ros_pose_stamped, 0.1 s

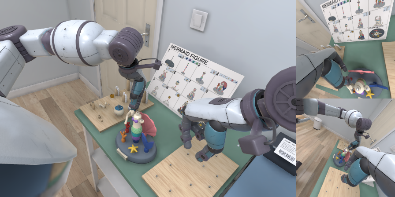R 517 -59 273, 0 0 -100, 19 98 0, 7, tips 21 39 153, 24 78 155, 9 54 93. L 590 244 157, -28 -20 -94, -78 -52 34, 10, tips 22 -37 153, 23 -79 154, 9 -55 93. Camera 239 -167 609, 57 56 -60, 74 -67 8
right_pose: {position: {x: 0.5172, y: -0.0594, z: 0.2729}, orientation: {x: 0.093, y: 0.996, z: -0.001, w: 0.002}}
right_gripper: {position: 0.0066}
right_thumb: {thumb_x: 0.0211, thumb_y: 0.0387, thumb_z: 0.1532}
right_index: {index_x: 0.0237, index_y: 0.0775, index_z: 0.1548}
right_middle: {middle_x: 0.0088, middle_y: 0.0540, middle_z: 0.0929}
left_pose: {position: {x: 0.5903, y: 0.2442, z: 0.1573}, orientation: {x: 0.869, y: -0.463, z: -0.077, w: 0.157}}
left_gripper: {position: 0.0098}
left_thumb: {thumb_x: 0.0218, thumb_y: -0.0367, thumb_z: 0.1533}
left_index: {index_x: 0.0234, index_y: -0.0792, index_z: 0.1545}
left_middle: {middle_x: 0.0087, middle_y: -0.0546, middle_z: 0.0931}

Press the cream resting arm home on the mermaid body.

right_pose: {position: {x: 0.5171, y: -0.0593, z: 0.2729}, orientation: {x: 0.093, y: 0.996, z: -0.001, w: 0.002}}
right_gripper: {position: 0.0063}
right_thumb: {thumb_x: 0.0217, thumb_y: 0.0385, thumb_z: 0.1529}
right_index: {index_x: 0.0236, index_y: 0.0779, index_z: 0.1549}
right_middle: {middle_x: 0.0088, middle_y: 0.0541, middle_z: 0.0923}
left_pose: {position: {x: 0.5979, y: 0.2469, z: 0.1682}, orientation: {x: 0.867, y: -0.461, z: -0.084, w: 0.171}}
left_gripper: {position: 0.0092}
left_thumb: {thumb_x: 0.0218, thumb_y: -0.0364, thumb_z: 0.1533}
left_index: {index_x: 0.0233, index_y: -0.0790, index_z: 0.1544}
left_middle: {middle_x: 0.0086, middle_y: -0.0547, middle_z: 0.0931}
